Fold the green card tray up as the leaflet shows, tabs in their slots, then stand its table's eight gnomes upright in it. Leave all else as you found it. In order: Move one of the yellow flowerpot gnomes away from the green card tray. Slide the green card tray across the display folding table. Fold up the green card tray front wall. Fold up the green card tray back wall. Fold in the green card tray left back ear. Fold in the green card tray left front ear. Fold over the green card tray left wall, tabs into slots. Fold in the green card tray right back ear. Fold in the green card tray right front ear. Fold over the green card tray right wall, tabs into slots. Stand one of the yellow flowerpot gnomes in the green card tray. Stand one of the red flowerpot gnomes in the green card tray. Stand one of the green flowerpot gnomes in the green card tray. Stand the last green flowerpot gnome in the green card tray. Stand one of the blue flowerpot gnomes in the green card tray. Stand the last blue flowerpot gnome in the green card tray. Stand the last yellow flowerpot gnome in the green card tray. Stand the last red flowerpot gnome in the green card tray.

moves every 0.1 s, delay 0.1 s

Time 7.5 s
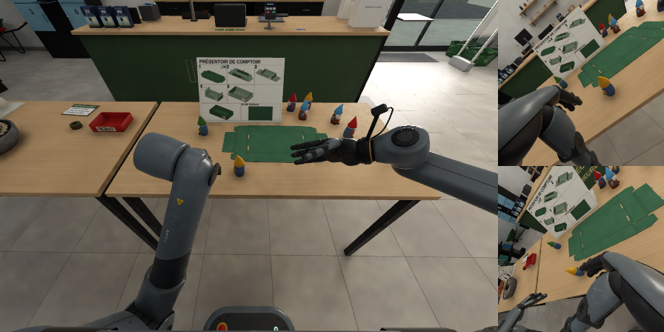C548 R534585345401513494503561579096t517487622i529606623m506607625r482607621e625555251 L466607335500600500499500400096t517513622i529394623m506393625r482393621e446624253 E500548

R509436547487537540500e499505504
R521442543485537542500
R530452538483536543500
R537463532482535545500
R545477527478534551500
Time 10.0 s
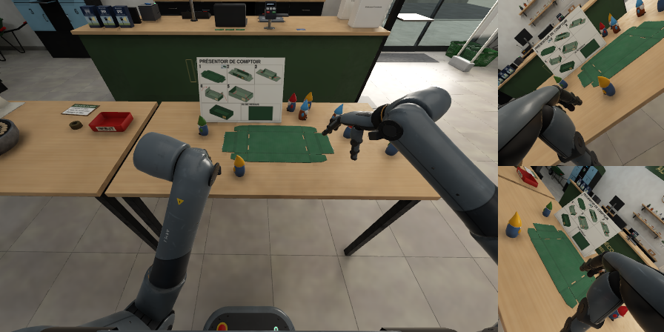C548 R571598362498600509458491590096t517487622i529606623m506607625r482607621e615585260 L466607335500600500499500400096t517513622i529394623m506393625r482393621e446624253 E500548

R500500500
hold
hold
hold
L511501517502500500500t500496501i500504501m500505500r500505500e487496515
L522503535503501500500t500490502i499510501m500511500r501511500e474491530
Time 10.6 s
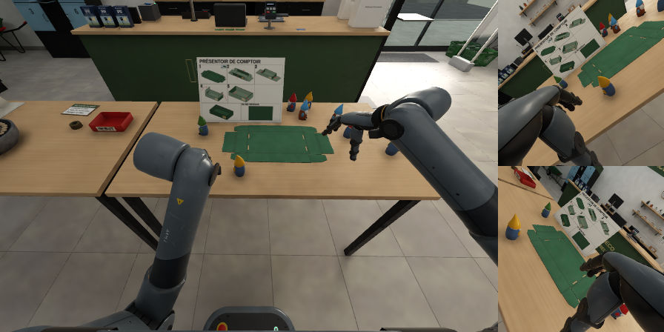C548 R571598362496600508459491591096t517487622i529606623m506607625r482607621e615585260 L466607335500600500499500400096t517513622i529394624m506393625r482393621e446624254 E500548

L526504543503501500500t500490501i499511501m500512500r501512500e470486538
L526504543504501500500t500488501i499512500m500512500r501512500e472483538
L526504542504501499500t500489500i499511500m500511500r501511500e477480537
L526504541504501499500t500496500i500502500m500501500r501506500e492482533
L526504542504501499500t500486500i499507500m500504500r500504500e507485527
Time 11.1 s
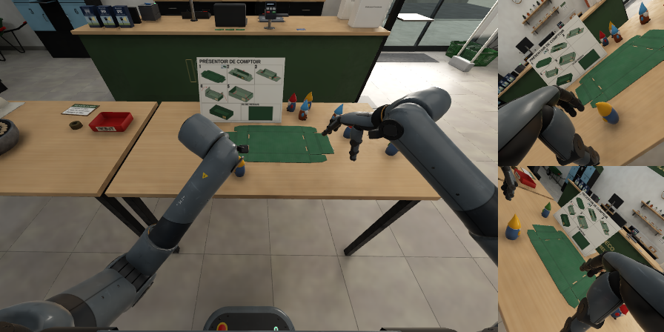C548 R571598362497600508459491591096t517487622i529606623m506607625r482607621e615585260 L480609358500600506498506400068t517496624i527412625m506411625r484411621e433616272 E500548

L526504539504501499500t500497500i500502500m500503500e508485525
L517502525t500493500i500504500m500503500e502489516
L505500509502500500500t500503500i500499500m500502500
hold
hold
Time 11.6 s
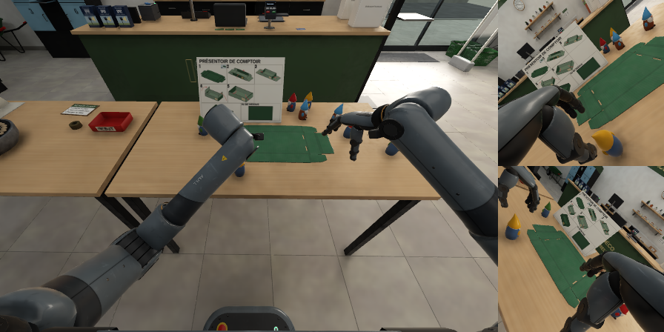C548 R571598362497600508459491591096t517487622i529606623m506607625r482607621e615585260 L488611371500600510497510401060t517490624i527415625m506413625r484413621e435609283 E500548

L502516499t500499500i500502500m500503500r500503500
L503531500t500497500i500504500m500505500r500505500
L502535499i500504500m500505500
L501531499t500497500i500505500m500505500r500505500
L500527500t500497500i500505500m500505500r500505500
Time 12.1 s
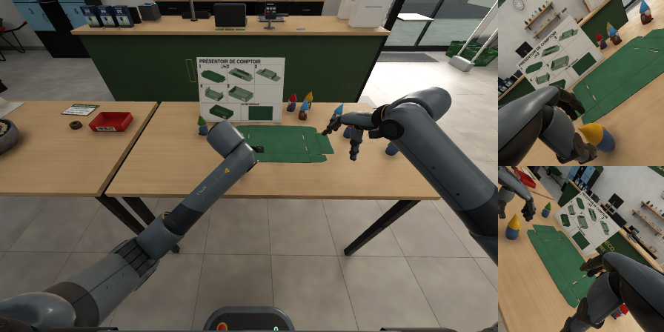C548 R571598362496600508459491591096t517487622i529606623m506607625r482607621e615585260 L489622370500599510497510401055t517489624i527418625m506418625r484418621e435612279 E500548

L500524500t500497500i500505500m500505500r500505500
L500515500t500497500i500505500m500505500r500505500
Lt500496500i500505500m500505500r500505500
Li500499500m500505500r500505500
Lt500496500i500498500m500505500r500505500
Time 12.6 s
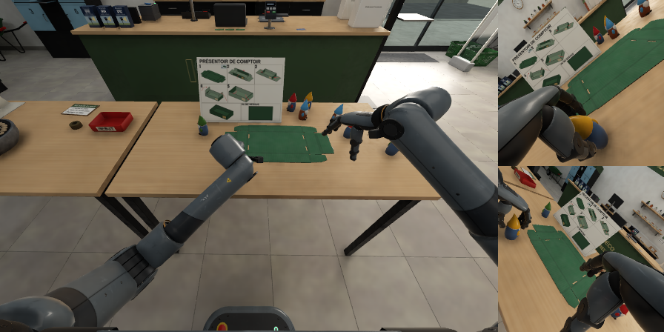C548 R571598362497600508459491591096t517487622i529606623m506607625r482607621e615585260 L489631371500599510497510401043t517485624i526425625m506426625r485426621e434614276 E500548

Lt500495500m500505500r500505500
Lt500495500m500502500r500505500
Lt500496499i500503499r500503500
Lt500492498i500506499m500502498r500501500
Lt500487497i499508499m500505498
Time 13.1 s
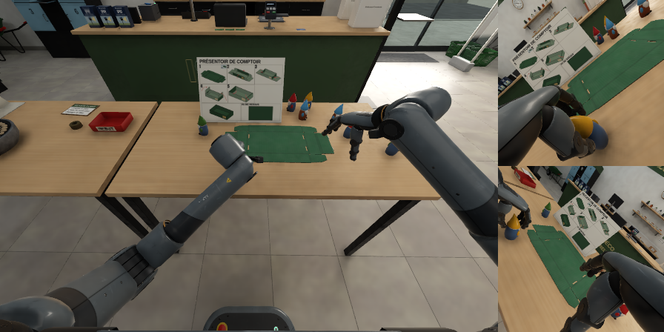C548 R571598362496600508459491591096t517487622i529606623m506607625r482607621e615585260 L489630371500599510497510401039t517482624i526424624m506428625r486432621e434614276 E500548

Lt501487497m500506498
L499497500t501490499r500501500
L496480502
L490463505
L477467513t501489498
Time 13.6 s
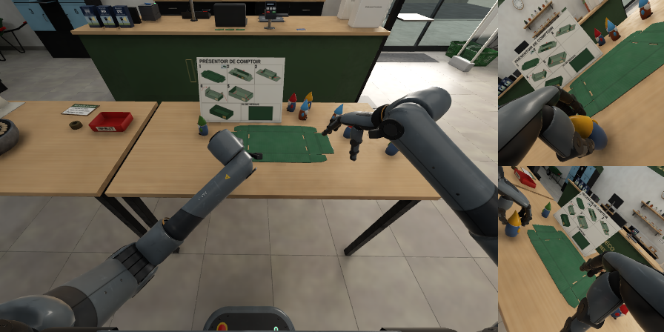C548 R571598362496600508459491591096t517487622i529606623m506607625r482607621e615585260 L488625371500599511497511401037t517481624i526426624m506429624r486433621e434614277 E500548

L463483520t501488498e483490510
L455494524t501487498i500506499m500506499e479491506
L454498526t502485497i499507499e480491504
L455499525
L455500525m500507498
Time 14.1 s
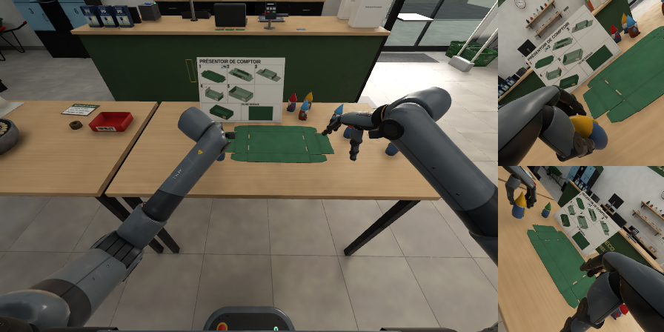C548 R571598362497600508459491591096t517487622i529606623m506607625r482607621e615585260 L468618383500600510497510401036t517480624i526426624m506429625r486433621e427609282 E500548

L455500525
L454500525
L454500525
L457503523
L469515517
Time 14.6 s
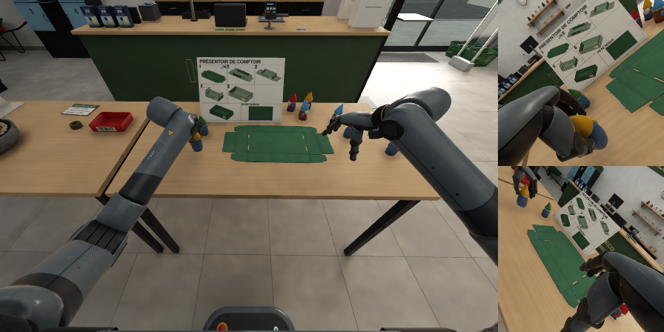C548 R571598362497600508459491591096t517487622i529606623m506607625r482607621e615585260 L443619396500600510497510401036t517480623i526426625m506429625r486433621e419602285 E500548

L482529510
L493530504
L499522500
L501511499
hold
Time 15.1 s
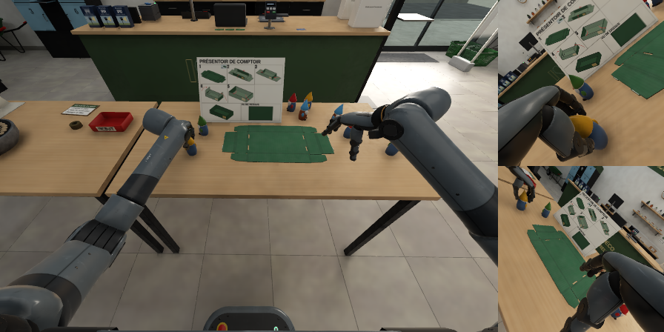C548 R571598362497600508459491591096t517487622i529606623m506607625r482607621e615585260 L436631400500600510497510401036t517480623i526426625m506429625r486433621e418602285 E500548

hold
hold
R494510516499503500500 Lt501493499i500504499m500504499
R489520532498507499500 L500500500t501500500i500501500m500501500
R486524540497508499500 L500499501t500501500i500499500m500499500r500499500
R486524540498508499500 L499497501t500501500i500498500m500498500r500498500
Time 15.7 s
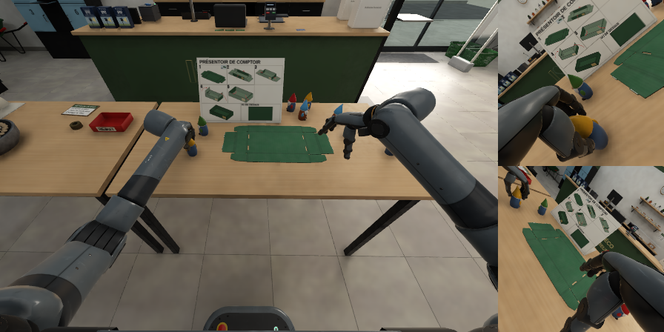C548 R569602369497600506463493593096t517487622i529606623m506607625r482607621e612586266 L436631400500599510497510401038t517481624i526426624m506429625r486433621e418603285 E500548

R486523538498509499500 L499494500t500501500i500497500m500497500r500497500
R486523538498509499500 L500487499t500502500i500497500m500497500r500496500
R486523539499508499500 L501470499t500507500i501492500m500490500r499489500
R487522536499507499500 L502455500t500510500i501490500m500488500r499488500
R492514522500505499500 L511453500499501500500i501493500r499488500
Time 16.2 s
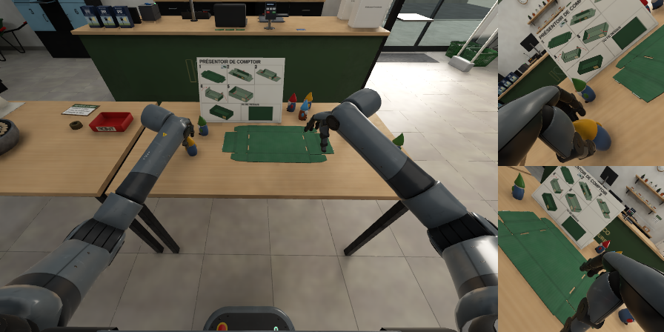C548 R562615389499600501478499597096t517487622i529606623m506607625r482607621e598588283 L436624400500599510497510401046t517485624i526421625m506424625r485427621e417601286 E500548

L524461498499502500500r499491500
R501500500 L540481497498504500500
L551499497498505500500r500498500
R500501500500500500500 L554510498497505500500
L554511498497505500500
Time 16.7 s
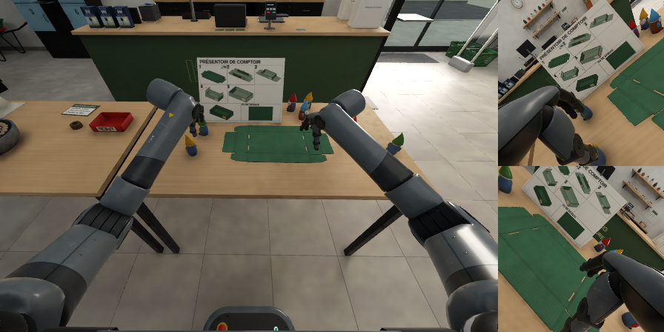C548 R560619395500600501482499598096t517487622i529606623m506607625r482607621e594588288 L452610400500600508492508401062t517493624i527414625m506414625r484414621e422597293 E500548

L554511497497505500500
R500499500 L555510496498505501500e523496509
L555510497498505501500
L554510497498505500500
L555510497498505499500e524490510
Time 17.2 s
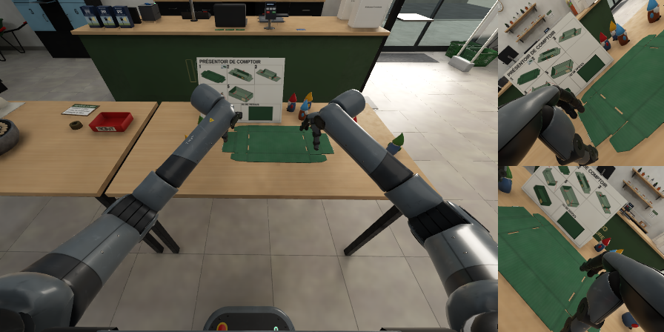C548 R560619395500600500482500598096t517487622i529606623m506607625r482607621e594588288 L481615398500600503483503402063t517493624i527414625m506414625r484414621e436595297 E500548

L551509497498505500500e516484512
L531505498e508487509
hold
L500500500
hold
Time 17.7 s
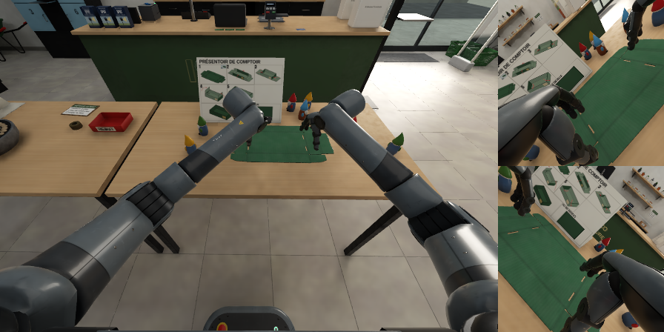C548 R560619395500600500482500598096t517487622i529606623m506607625r482607621e593588288 L501619396499600500477500403063t517493624i527414625m506414625r484414621e443590302 E500548

Lt500499500
Lt510493501i501489499m500495500r500499500
Lt539471496i503474495m500476500r499488500
Lt552445480i505453480m500454493r497469496
Lt542433466i505456474m500446482r496454485
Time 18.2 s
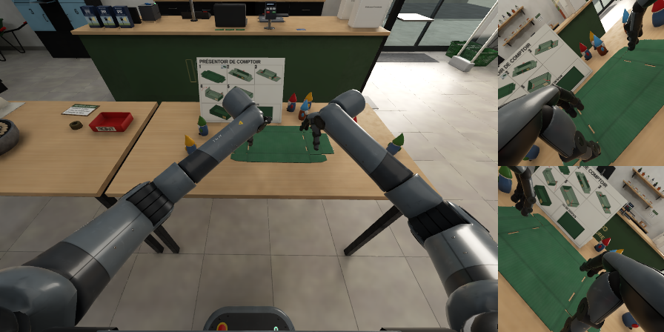C548 R560619395500600500482500598096t517487622i529606623m506607625r482607621e594588288 L501619396500600500477500403064t531485625i528403624m506407626r484411621e443590301 E500548

Lt516445466i503471479m500458477r495453474
Lt500469479i502484484m500477482r497469477
Lm500488487r498485485
Lt498495497
Lm500497496
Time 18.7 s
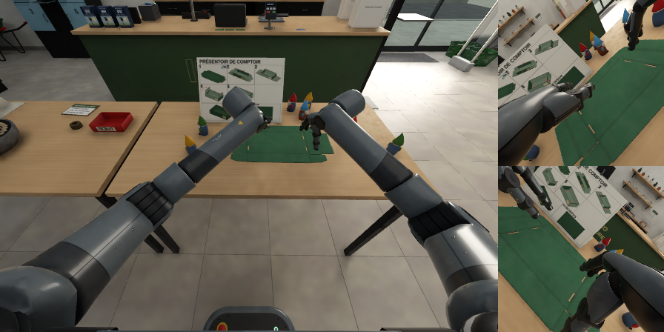C548 R560619395500600500482500598096t517487622i529606623m506607625r482607621e594588288 L501619397500600500477500403048t572415587i534355594m506346601r478354595e443590301 E500548

Rt511509503i501507497m500503500r500501500
Rt541534500i502520489m500517496r499508497
Rt557566484i503529481m500534487r498523489
Rt543583466i504532473m500541477r497531481
Rt516568465m500529480r497526481
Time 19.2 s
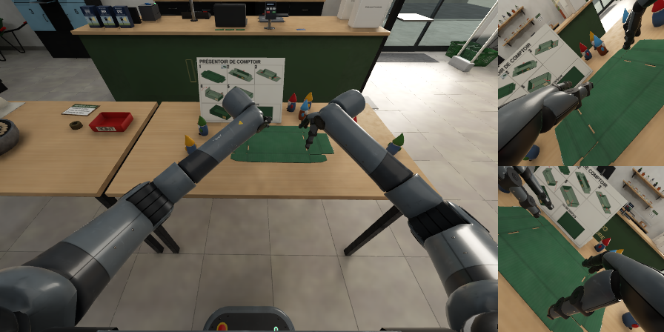C548 R560619395500600500482500598090t557517622i531622616m506625621r481616618e594588288 L501619397500600500477500403047t571413586i534354593m506344598r478354595e443590301 E500548

Rm500514487r498519482
Ri501507492m500507492
Rt496507496
R500503500r500502498 L500504500
R500523500 L500523500e496503498
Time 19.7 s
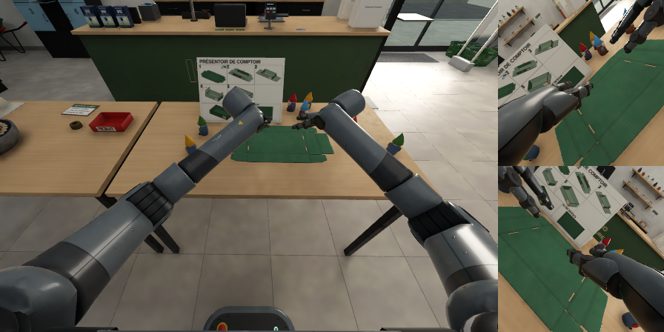C548 R560619395500600500482500598049t573585587i534645594m506657597r478647594e594588288 L501619397500600500477500403047t571413586i534354593m506344598r478354595e443590301 E500548

R500544500 L500544500e495507496
R500555501 L499555501e499510494
R499553501 L500553501
R499541500 L500540500
R500527500 L500527499
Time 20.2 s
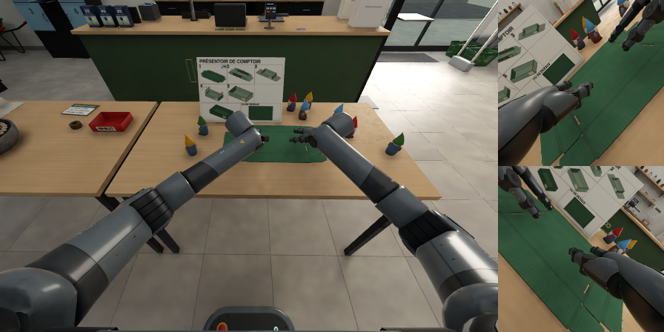C548 R560640395500600500482500598048t571587586i534646593m506657597r478648593e590594285 L501640397499600500477500403047t571413586i534354593m506344598r478354595e443593299 E500548

R500520500 L500521499
R500518499 L500519500
R500512500 L500511500
hold
Rm500498502 Lm500502502r500499498
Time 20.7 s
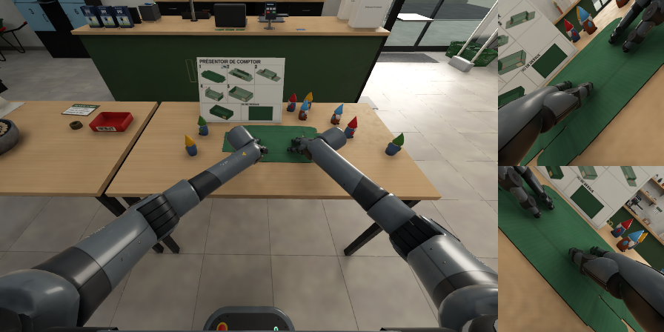C548 R560651395500600501482499598048t571587586i534646593m506658595r478648593e587597285 L501651397500600501477501403048t571413586i534354593m506342595r478353594e446596298 E500548

L500503501m500502503r500498498
Rm500497503 Lr500498497
hold
Rm500497504 Lm500503503r500500499
R500505500m500497505 Lm500504504r500501501
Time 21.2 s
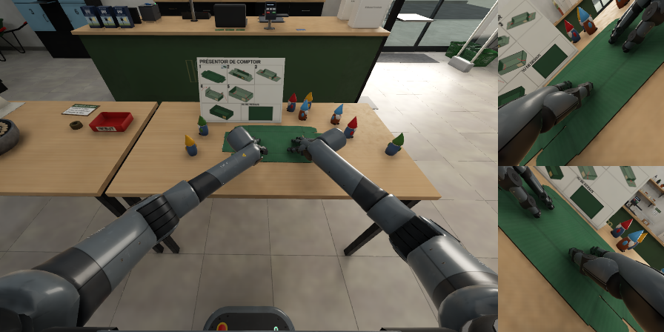C548 R560651395500600501482499598048t571587586i534646593m506658595r478648593e587598285 L501651397500600502477502403048t571413586i534354593m506342595r478352592e446596298 E500548

R500507500
R500507500m500496506 Lm500504505
Lm500505506
Rm500495507 Lm500505507
Rm500494508 Lm500506508
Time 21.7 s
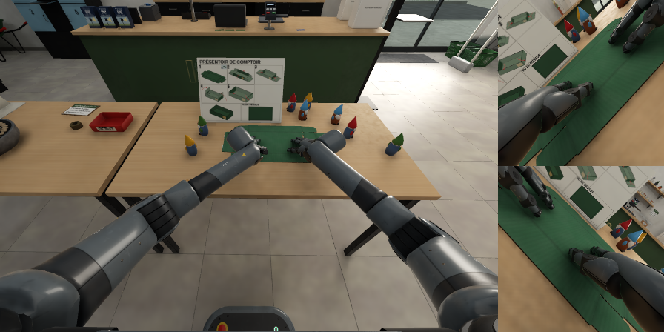C548 R560652396500600503482497598049t571587586i534646592m506659594r478648593e587598285 L501651397500600502477502403048t571413586i534354593m506342594r478353593e446596298 E500548

R500505499 L499503499m500506508
R499504496m500494508 L498504495
R497502491 L496504491
R493502483m500493509 L492504484m500506508
R490503477m500493509 L488503477m500506509
